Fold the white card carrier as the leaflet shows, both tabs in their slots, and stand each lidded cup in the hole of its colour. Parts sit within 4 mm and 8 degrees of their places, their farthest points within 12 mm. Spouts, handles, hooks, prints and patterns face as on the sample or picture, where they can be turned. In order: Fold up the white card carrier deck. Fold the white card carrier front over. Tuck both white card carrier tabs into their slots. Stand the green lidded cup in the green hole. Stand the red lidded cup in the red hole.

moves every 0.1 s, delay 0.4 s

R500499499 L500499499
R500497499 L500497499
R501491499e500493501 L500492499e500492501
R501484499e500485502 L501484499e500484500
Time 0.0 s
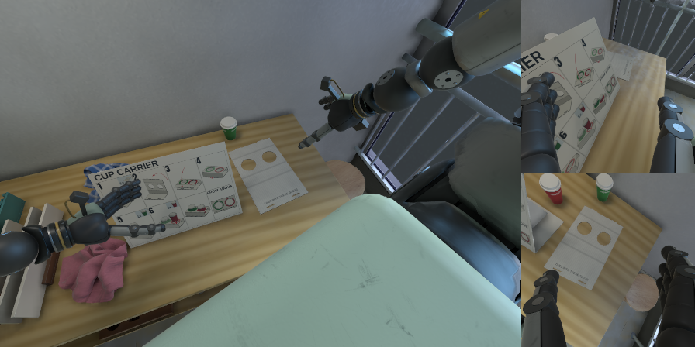C556 R539606363462579548555477580126t500425645i523574647m500574647r477574647e589484296 L425625308571540559566494425126t500576645i523426647m500426647r477426647e380609193

R501478499e499479501 L501478498e500479501
R500474498e498477497 L501474498e499479502
R500474499e499477498 L500475499e499478502
R500478498e499479501 L500478499e500479501
R500479499e500480502 L500479499e500479501
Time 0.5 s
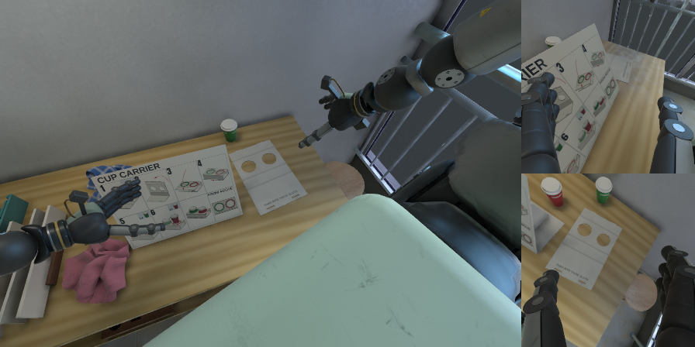C556 R539606363462579548555477580126t500425645i523574647m500574647r477574647e588483295 L426625308571540558566494425126t500576645i523426647m500426647r477426647e380608193

R501479499e500480502 L500479499e500479501
R501479499e500480502 L500479499e500479501
R501479499e500480502 L501479499e500480501
R500479499e499480501 L501479499e500480501
R500481499e500481503 L500481499e501481501
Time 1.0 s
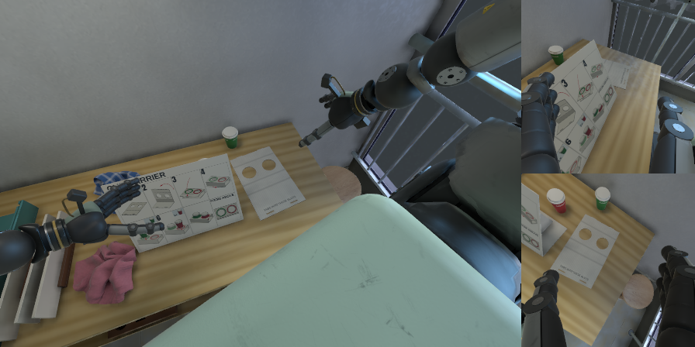C556 R539605363462579548555477580126t500425645i523574647m500574647r477574647e588483294 L425624308571540558566494425126t500576645i523426647m500426647r477426647e380608193

R500488499e502486508 L500488499e502484500
R500495499
R501499499 L501499499
hold
hold
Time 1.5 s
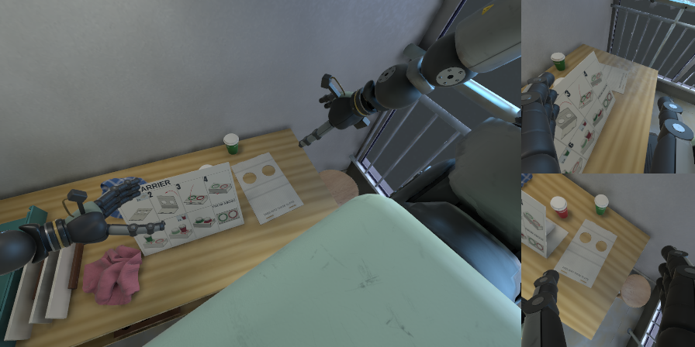C556 R539606363462579548555477580126t500425645i523574647m500574647r477574647e589484296 L425625308571540559566494425126t500576645i523426647m500426647r477426647e380609193

hold
B500499499
B498492492
B495481480
B491469468
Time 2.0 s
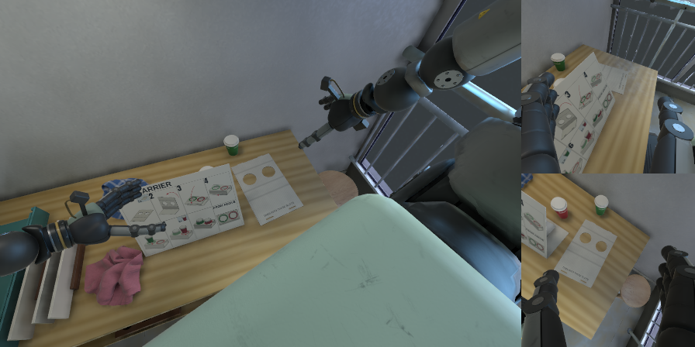C556 R539606363462579548555477580126t500425645i523574647m500574647r477574647e589484296 L425625308571540558566494425126t500576645i523426647m500426647r477426647e380609193

B488458458
B485450449
B483445443
B481441439
B481440439
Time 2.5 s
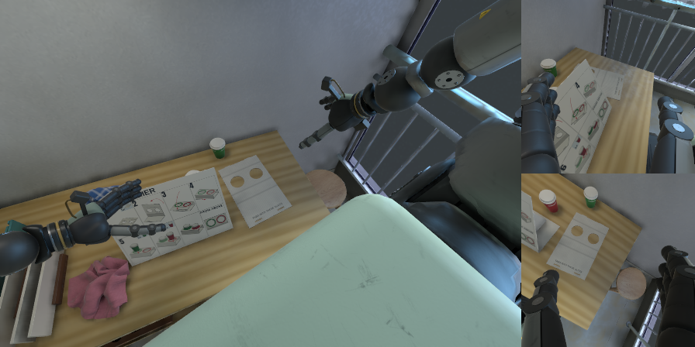C556 R541606364462579549555477580126t500425645i523574647m500574647r477574647e592484296 L427626309571539559566494425126t500576645i523426647m500426647r477426647e383609194

B481442439
B482445442
B485452450
B488460457
B491470467
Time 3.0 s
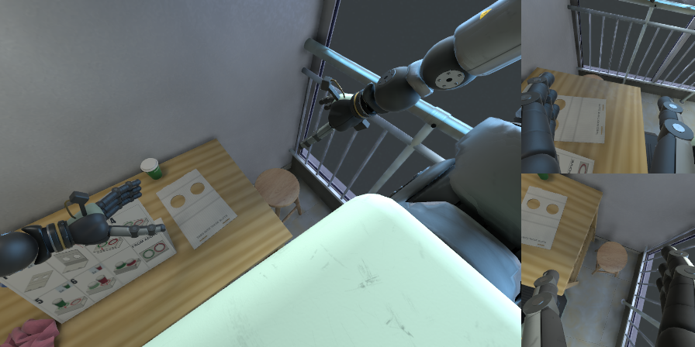C556 R540606363462579548555477580126t500425645i523574647m500574647r477574647e589484295 L426625308571540558566494425126t500576645i523426647m500426647r477426647e380609192

B495480479
hold
hold
hold
hold
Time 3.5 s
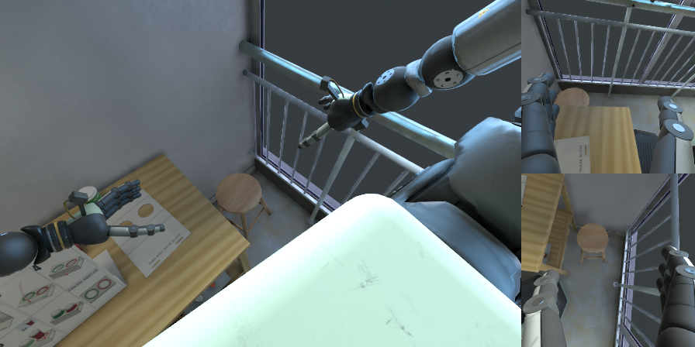C556 R538606363461578548555478580126t500425645i523574647m500574647r477574647e586484295 L424625308570540558566494425126t500576645i523426647m500426647r477426647e378608192

hold
hold
hold
hold
hold
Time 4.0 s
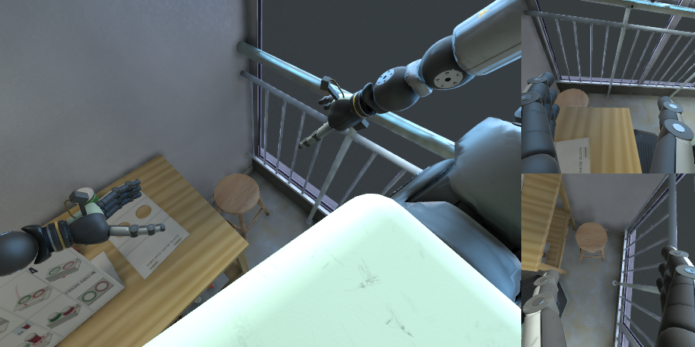C556 R540606363462579549555477580126t500425645i523574647m500574647r477574647e590484296 L426625308571540558566494425126t500576645i523426647m500426647r477426647e381609193

hold
hold
Li500495498r500495498
Li500487494r500487494
Li500481490r500481490
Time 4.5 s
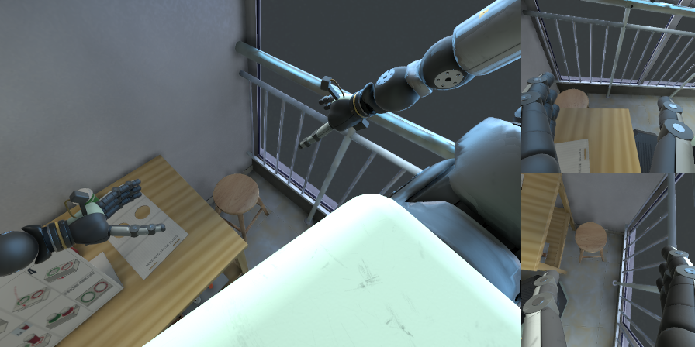C556 R539606363462579548555477580126t500425645i523574647m500574647r477574647e589484296 L425625308571540558566494425126t500576645i523426647m500426647r477426647e380609193

Li500485491r500485491
Li500487491r500487491
Li500488491r500488491
hold
hold
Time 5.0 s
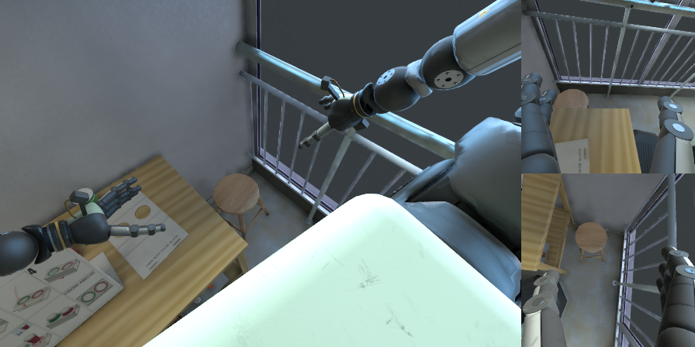C556 R539606363462579548555477580126t500425645i523574647m500574647r477574647e589484296 L425625308571540558566494425126t500576645i523409638m500426647r477409638e380609193

R498502497497504504500e509507502 L496503500499496500500t500498500m500502500
R493505496493510508500e521515502 L492508502497493500500t500495500m500505500
R488510493487517513500e535529504 L490510503496491500500m500505500
R483514491482523518500e538536509 L488512504495489501500t500496500m500505500
R479517490478529522500 L487513505495488501500t500496500m500504500
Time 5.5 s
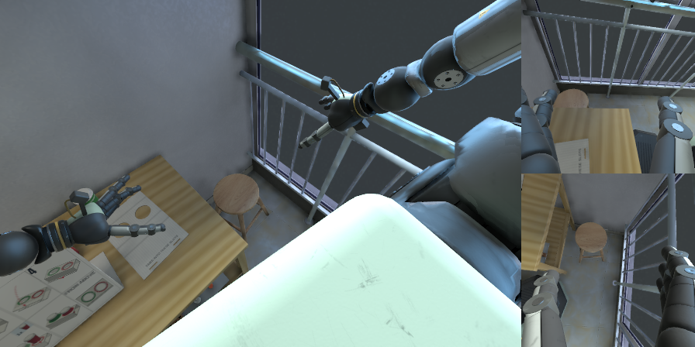C556 R539607363461579548557480579126t500425645i523574647m500574647r477574647e591485296 L425626309569540560567494426126t500575645i523398629m500427647r477398629e380609192

R477518489476531524500 L486513506495489500500t500496500m500504500
R475520488474533524500 L484515506495487500500
R475520488473533523500 L482516506494486501500t500499501m500503501
R476519488473532522500 L483515505494486501500t500494502i500502502m500512502r500502502
R476519487472533522500 L483516505494485501500t500499499i500500499m500500499r500500499
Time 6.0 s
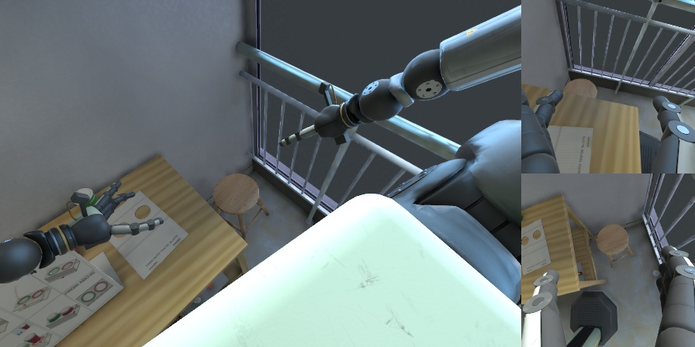C556 R529615359453578540585528545126t500425645i523574647m500574647r477574647e605501302 L417633312557546568580488441116t500568645i523398629m500435647r477398629e382610189

R476519488471533521500 L483516506494485501500t500497500i500501500m500503500r500501500
R477519489471532520500 L483516506494486500500t500501499i500499499m500494499r500499499
R476519488470532519500 L483517507494485500500t500501499m500496499
R475519488469532519500 L483517507493485501500i500497498r500497498
R476520487468531518500 L482516507493485501500i500496496r500496496
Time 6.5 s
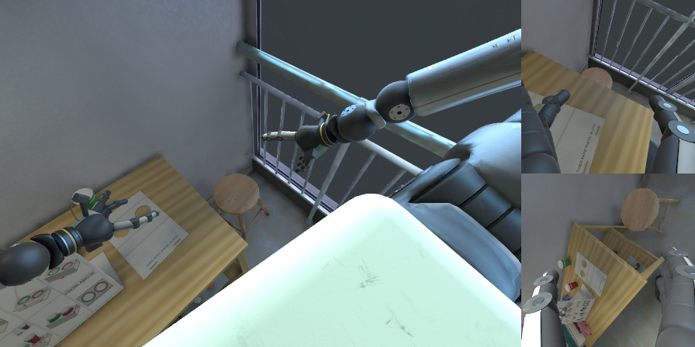C556 R515626353443575533568566468126t500425645i523574647m500574647r477574647e611520313 L407642315537555575593484466107t500565646i523400632m500440647r477400632e385613188

R476519488467530518500 L482515507494485501500i500498498r500498498
R476519488467530517500 L483516506494486501500
R476520488466530516500 L483516506494486501500
R476519488466530515500 L483516507494485501500
R476519488465529515500 L482516507494485501500
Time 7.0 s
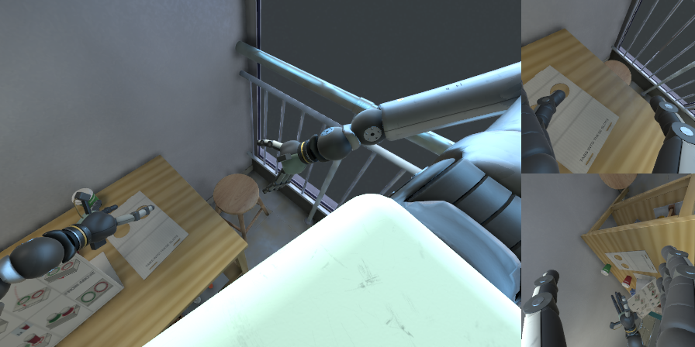C556 R502637347434570526509542410126t500425645i523574647m500574647r477574647e614546319 L397652320516564575598482495111t500565645i523398630m500436646r477398630e388617191

R476519488464528514500e493552493 L482516507494486500500e510510518
R476519488464528514500 L483516507494486500500e516514520
R475519488463528513500 L483516508494485501500e520516522
R476519488463527512500 L482515508494485501500e521514522
R476520488462526512500 L483517507494485501500e520512522
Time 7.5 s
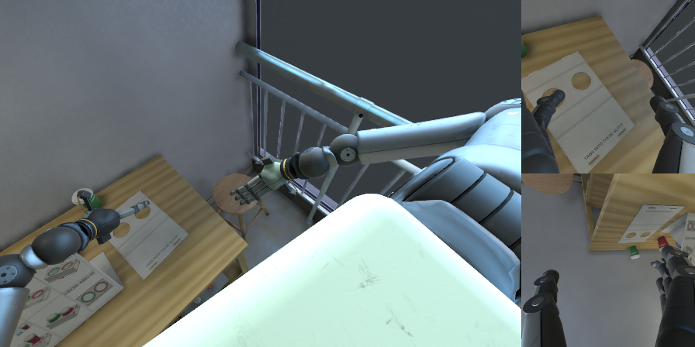C556 R488648341427565520454475415126t500425645i523574647m500574647r477574647e612574318 L387661324496573568596483523111t500565645i523398629m500436646r477398629e392621198

R476520488461526512500 L484518507494485501500e518509522
R476519489461525511500 L485518507494486501500e515506521
R475520488459524510500 L485518506494486501500e512504522
R476519488459523509500 L487518505494486501500e509502520
R476519489460523509500 L489517505495487501500e507500520
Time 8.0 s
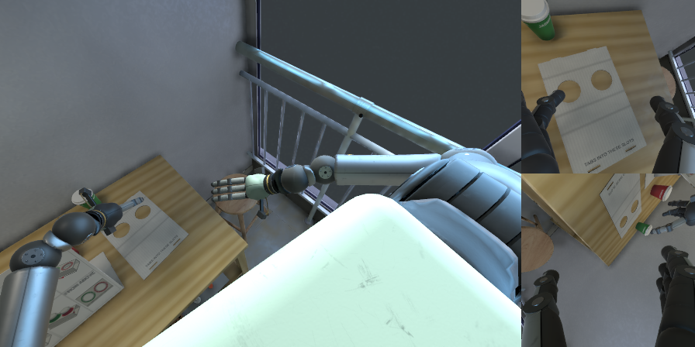C556 R474659335421559515439423483126t500425645i523574647m500574647r477574647e605598311 L378671328478580556586488550112t500565645i523398629m500436646r477398629e402628209

R476520489460523510500 L490515504495488501500
R477521488459523510500 L491516503495489501500
R481521490462520508500 L492511503497492501500
R485521492466517507500 L494509501498494501500
R490516495474513505500 L496507501498495500500
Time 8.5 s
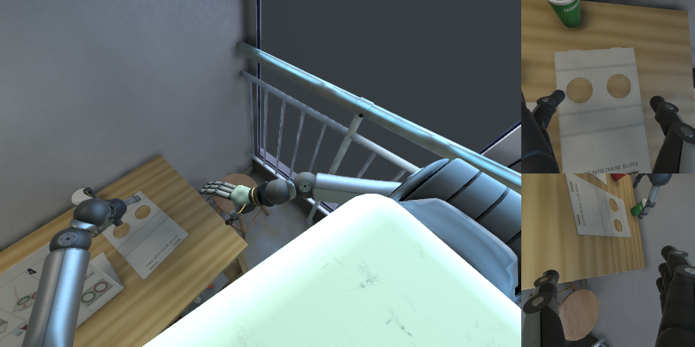C556 R461670329415552508465433565126t500425645i523574647m500574647r477574647e594617301 L371682331466585539571496571112t500565645i523398629m500436646r477398629e407629220

R494510496483509503500 L497505501498496500500
R498504498492504502500
L500500499500499500500
hold
hold
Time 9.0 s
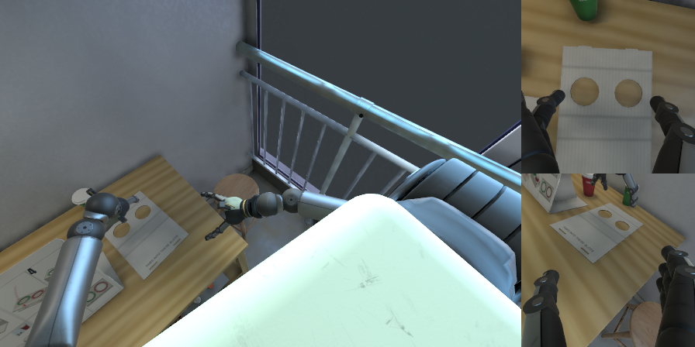C556 R453679326411546506495477597126t500425645i523574647m500574647r477574647e585627292 L367687332461587531562500579112t500565645i523398629m500436646r477398629e407626226

hold
hold
R501499499 L501499499
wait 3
L500505499
R500499499 L499513500
L498523502500499501500
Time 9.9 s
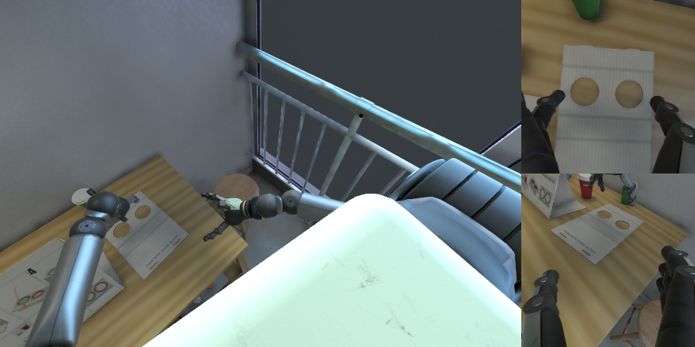C556 R453680326411545506495479598126t500425645i523574647m500574647r477574647e585627292 L367687332461587530561500579112t500565645i523398629m500436646r477398629e407626226

L497530502
L497531502501500501500
L498528502501500501500
L499520500
L500515499
L500512499
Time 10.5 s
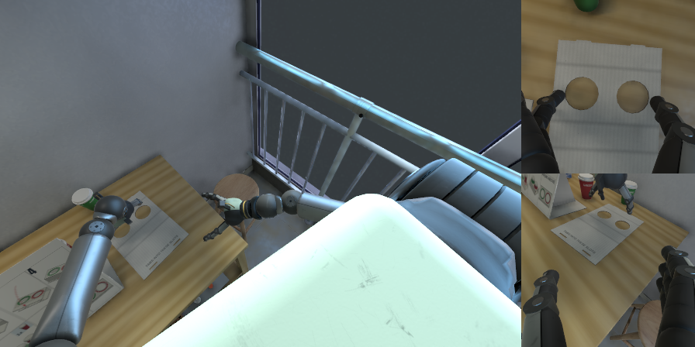C556 R453680326411545506495479598126t500425645i523574647m500574647r477574647e585627292 L366698333460587530560501580112t500565645i523398629m500436646r477398629e408625231

L500511499t500502500m500499500
L500510499t500505500m500495500
L500509499t500505501m500492500
L501509498t500507501m500490500
Lm500491500
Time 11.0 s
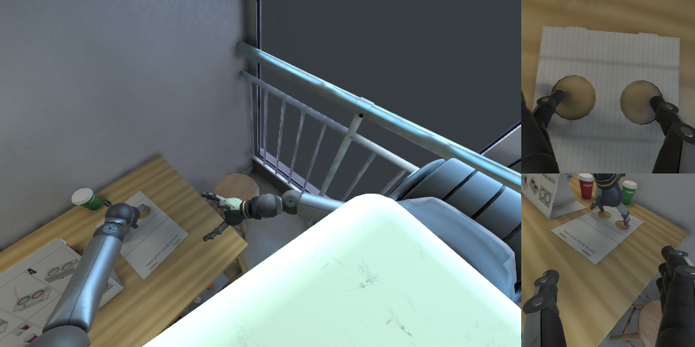C556 R453680326411545506496479598126t500425645i523574647m500574647r477574647e585627292 L365709334459586530560501580112t500565645i523398629m500436646r477398629e410625235

Lt500505500
Lt500506498
Lt500507497m500497499
L503505496
L508503496499501499500t500507496
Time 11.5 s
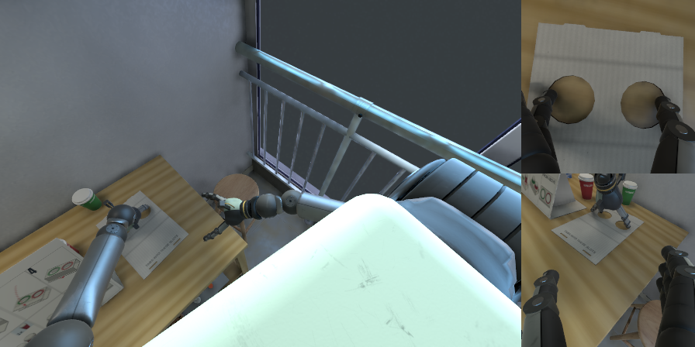C556 R453680326411545506496479598126t500425645i523574647m500574647r477574647e584627292 L365710335459586531560499580126t500572646i523398629m500426647r477397629e410624237

L519502493499504498500t500507497m500496498
L530502490498505497500t500508497
L535502487497506496500m500496498e504508485
L535502488496506495500t500507497m500495497e504507487
L534502488496506495500t500506496e507508488
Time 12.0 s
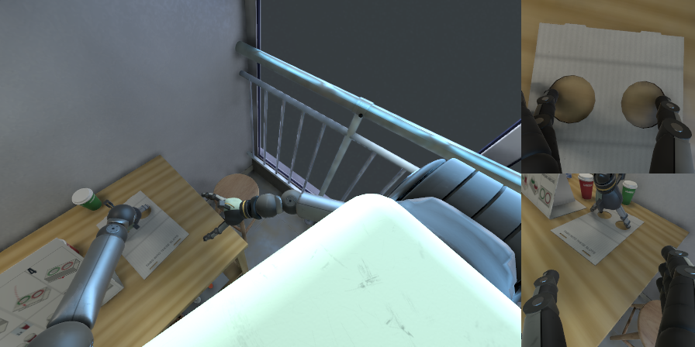C556 R453680326411545506495479598126t500425645i523574647m500574647r477574647e585627292 L367710334460586531561500579126t500573646i523398629m500426648r477398629e411626233

L535502489497505495500m500493496e509508488
L535501488497505496500
L533501488497506496500t500502499m500498499
R497501497 L527501491497505497500t500496500m500504500
R494503494 L520501493498503497500t500494500m500505500
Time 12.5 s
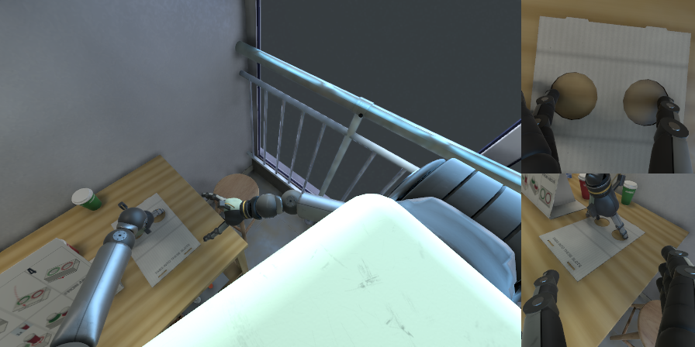C556 R453680326411545506495479598126t500425645i523574647m500574647r477574647e585627292 L384710329468590530569500572126t500576645i523398629m500428647r477398629e414630226

R490506492 L511500496m500506500
R487507491 L504498497t500495500m500507501
R488506492 L501485498t500496500m500507501
R492504493 L500470498500499499500t500495500m500506501
L502464496499496498500t500493500m500507500
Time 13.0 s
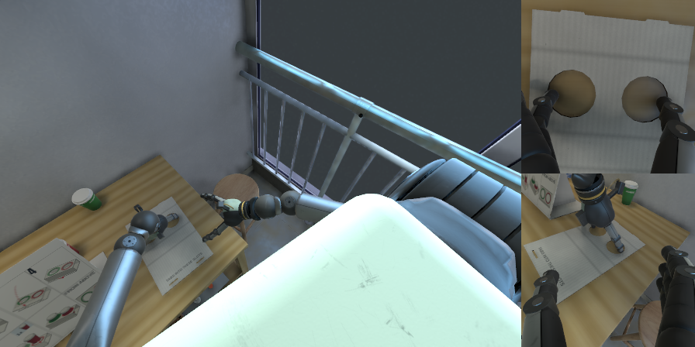C556 R451681325411545506495479598126t500425645i523574647m500574647r477574647e582628291 L398710325475593528574500567126t500572645i523398629m500429646r477398629e417633222

R500500498 L504465495498492497500t500490500m500509500
L505465494497489495500t500491500m500511500
L505463493496487494500t500492500m500511500
R500499500 L505471493496489495500t500494500m500511500
L504481495497492496500t500494500m500511497
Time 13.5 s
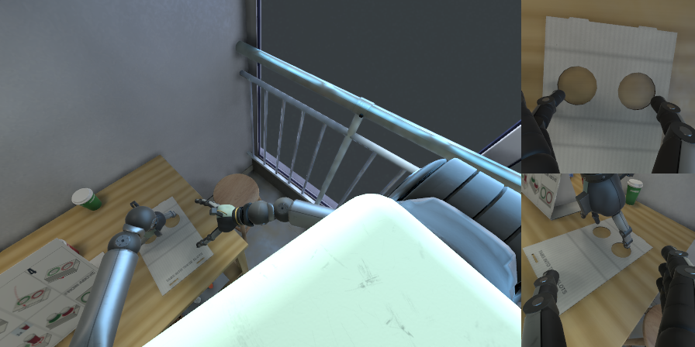C556 R447683322411545506495479598126t500425645i523574647m500574647r477574647e579630289 L399698324476594526572499570107t500564645i523398629m500439647r477398629e421635220

L501490497t500493500m500511492
L500496499t500492500m500511488
Lt500491497m500505493
Lt500491494m500504493
Lt500491491m500503495
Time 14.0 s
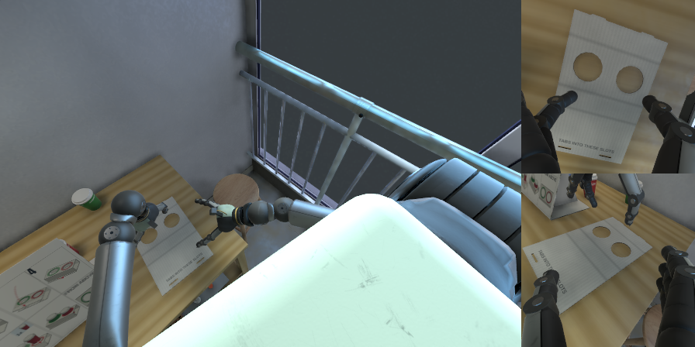C556 R447683322411545506495479598126t500425645i523574647m500574647r477574647e579630289 L401683321481597517557497582079t500554645i523398629m500457645r477398629e429636223

Lt500491489
Lt500496493
Lt500498495
Lt500499497
R499500499 L500500499t500498499m500501500
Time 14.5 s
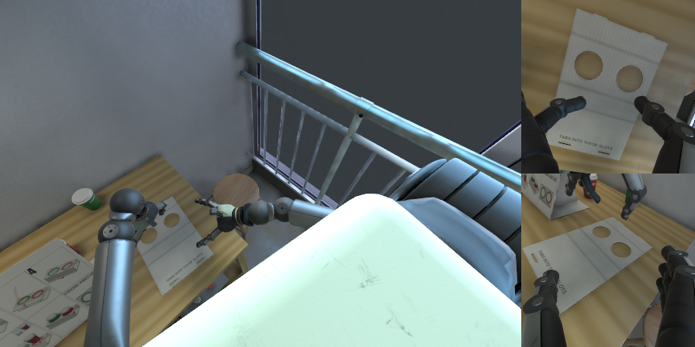C556 R447683322411545506495479598126t500425645i523574647m500574647r477574647e579630289 L401683321481597516557497582055t500540639i523398629m500467632r477398629e429636223

R497505500 L498506500499500498500t500496502i500503502m500509497r500503502
R494511501 L496513502497500497500t500501502i500499500m500499500r500499500
R489520503 L496517504496500497500t500500499i500499499m500498501r500499499
R485526504 L495517504496500496500t500500497
R483529504 L495517504496499496500
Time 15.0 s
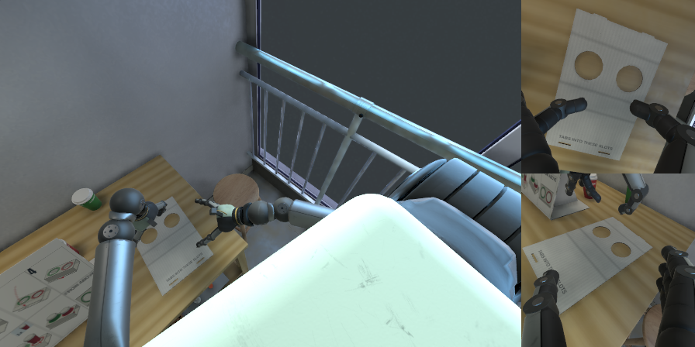C556 R447684322411545506495479598126t500425645i523574647m500574647r477574647e578631289 L401684321481597516557497582049t500535631i523398629m500468631r477398629e429636224

R485529503 L496517503495500496500t500500499m500499500
R490524501 L495516503495500496500
R495518500 L496516504496500496500
R499513499 L496517504496500497500e491489519
R500509499 L496517503496500497500e489487519
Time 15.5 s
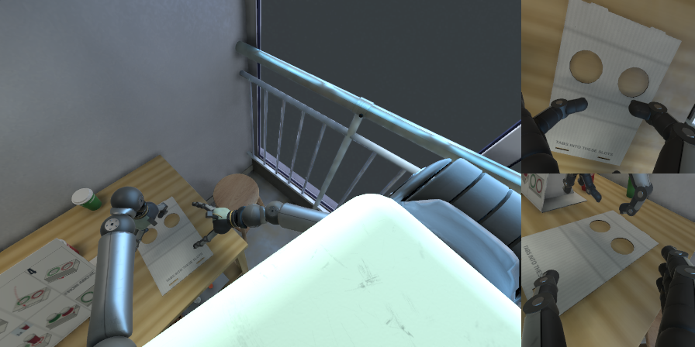C556 R440697324411545505495479598126t500425645i523574647m500574647r477574647e566635290 L399693323488599508557500582048t500534630i523398629m500468632r477398629e429633232

R500508499 L496513502497500497500
R500507499 L497509501498500498500
R501507498 L498507501498500498500
R502509498 L498507501
L498504501
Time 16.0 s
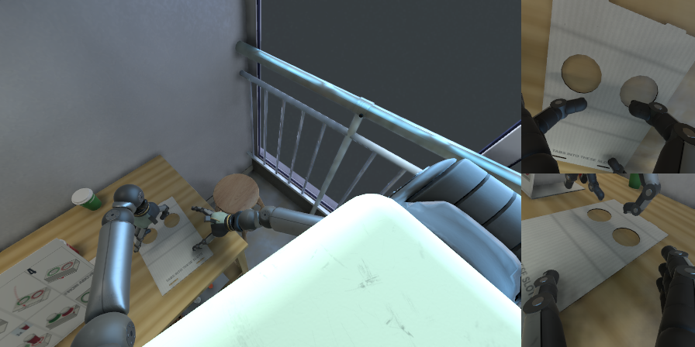C556 R437705324411545505495479598126t500425645i523574647m500574647r477574647e561636290 L397703326495600500557503582049t500534630i523398629m500468631r477398629e426627242

R502508498
L499499499500500500500
hold
hold
hold
